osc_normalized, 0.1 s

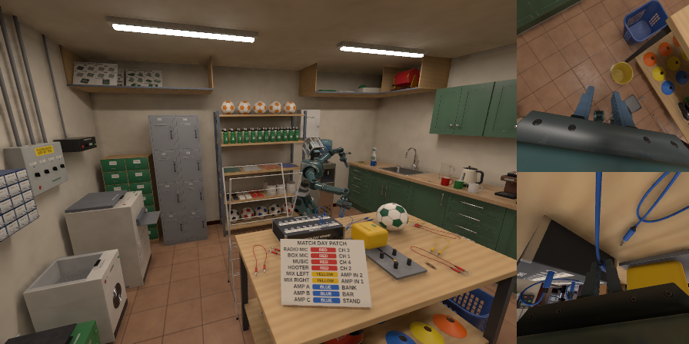R 405 -761 101, -11 -66 -74, 96 11 -25, 12. L 407 203 315, 43 -4 -90, -9 -100 0, 32. Base. Camera 432 -2506 862, -39 89 -23, 92 39 -1

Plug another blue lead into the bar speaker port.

[-0.009, -0.004, 0.031, 0.021, 0.115, 0.179, 1.00, 0.000, 0.000, 0.000, 0.000, 0.000, 0.000, 0.42, 0.000, 0.000, 0.000]
